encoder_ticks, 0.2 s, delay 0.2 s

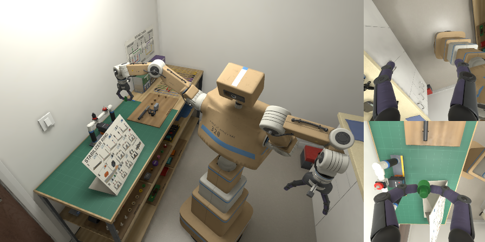R joints -26 134 -44 55 -29 71 -20, 235 -740 287, 0 0 -100, -39 92 0, 20, tips 0 -20 129, 0 17 130. L joints 143 -13 80 115 84 55 -109, 223 454 385, 0 0 -100, 0 -100 0, 126, tips 0 75 146, 0 -74 147. Torso joints 525. Base. Camera 885 400 1164, -56 -52 -65, -68 73 1
1756,3568,1551,2678,1719,2858,1820,20,0,-20,129,0,17,130,3676,1895,2964,3353,3002,2670,808,126,0,75,146,0,-74,147,525,0,0,2048

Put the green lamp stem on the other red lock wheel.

1752,3567,1553,2675,1720,2859,1822,5,0,-15,127,0,9,126,3675,1893,2967,3351,3003,2670,814,126,0,75,146,0,-74,147,525,43,-47,2047
